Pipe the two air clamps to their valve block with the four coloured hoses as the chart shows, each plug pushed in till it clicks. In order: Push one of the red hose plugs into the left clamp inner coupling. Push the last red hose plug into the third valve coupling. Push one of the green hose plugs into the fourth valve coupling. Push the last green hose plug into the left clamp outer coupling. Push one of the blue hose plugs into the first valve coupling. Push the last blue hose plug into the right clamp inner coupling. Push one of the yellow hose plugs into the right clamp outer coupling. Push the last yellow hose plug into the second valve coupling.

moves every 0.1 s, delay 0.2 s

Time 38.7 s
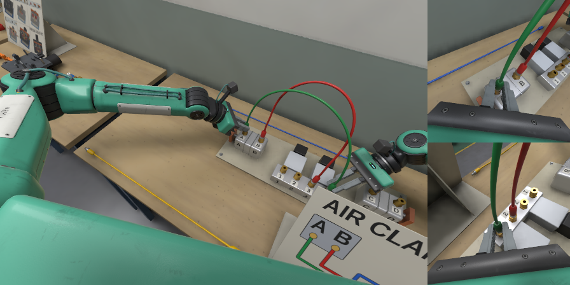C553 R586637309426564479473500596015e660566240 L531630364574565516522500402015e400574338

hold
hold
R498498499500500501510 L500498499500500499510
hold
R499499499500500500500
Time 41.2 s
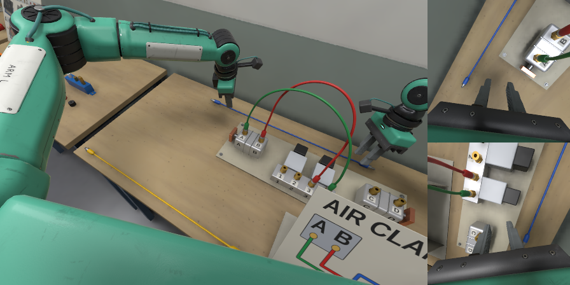C553 R610625327487598484514518597031e656550254 L518621386512598514483516403031e425546347

R508507511497507481500 L497508520504507518500
R509507512497508481500 L497509520504507518500
R509507512497508481500 L496511521504507519500
R509508511497508482500e479498533 L495511521504507519500
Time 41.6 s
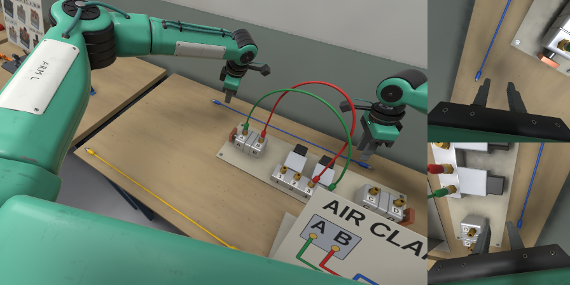C553 R614628333512597480529516594032e651548265 L517625396488597519469514406034e441545348

R510511511497507482500 L495513521504507518500
R511513512498507482500 L495516523503507518500
R512517513498507482500 L495521524503507518500
R512518512498506484500 L495522522503506516500
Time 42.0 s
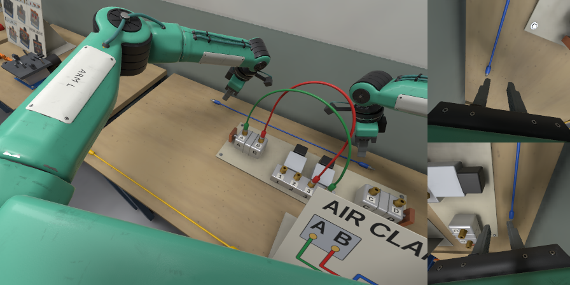C553 R619632338535590473544510589032e643547278 L516630405464590526456509411034e457549347

R508515509498505488500 L496517517503505512500
R505509505499503492500 L496510511503504507500
R501503501500501496500 L496505504502502503500
hold
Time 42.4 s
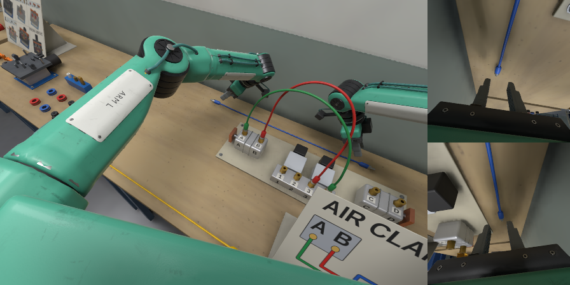C554 R624639343551579466553502585032e634552288 L515639414448579533447500415034e474561342

hold
hold
hold
hold
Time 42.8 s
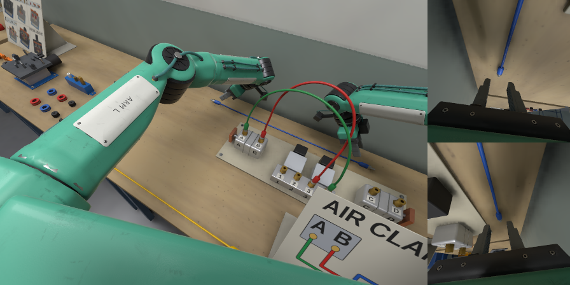C553 R625641344554577465554500584032e633553290 L514640416446577535446500416034e476563342

hold
L498499498
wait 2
R500500499 L498500499
R504504496 L495504500
R509509493 L492510501
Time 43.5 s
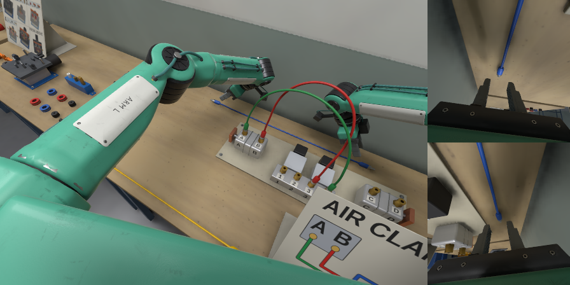C554 R625641344553577465554500584032e633553290 L514641416446577535446500416034e475563342

R515516488500500499500 L488518504
R520522485e505510495 L485523506
R518522487 L484523506500501500500
R512517491 L487517505
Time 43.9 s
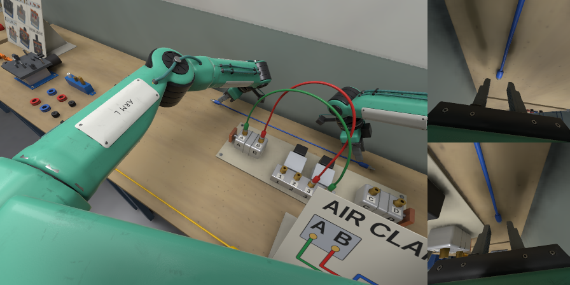C553 R629645341554577465554500584032e635555288 L512645417446577535446500416034e475566342

R507511494 L490511504
R504506496 L493506502
R501502498
L496503499
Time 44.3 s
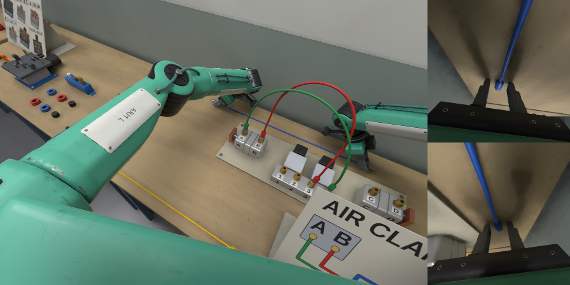C554 R635653337554577465554500584032e637558285 L507654420446577535445500416034e474573341

hold
hold
R499500499500500500468 L496503499500500500467
hold
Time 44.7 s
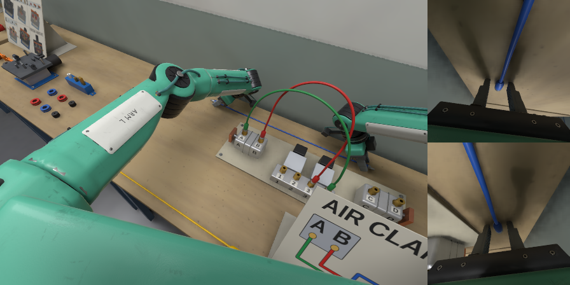C553 R635654338554577465554500584032e637559286 L506654421446577535445500416034e475573341

hold
hold
hold
hold
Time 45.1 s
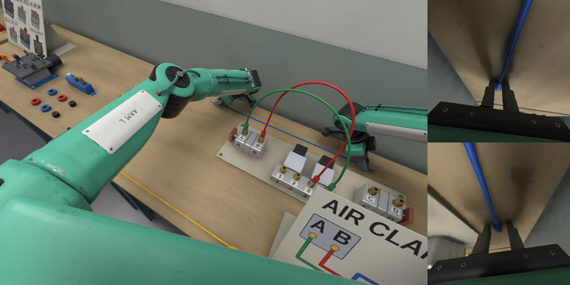C553 R635654338554577465554500584022e637559286 L506654421446577535445500416015e475573341

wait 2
R500497499500500501500 L498499499500499499500
R500491498501499502500 L499493498500498497500
R500479496503499505500 L501481495500497494500
R500466493504499508500 L502467490500496491500
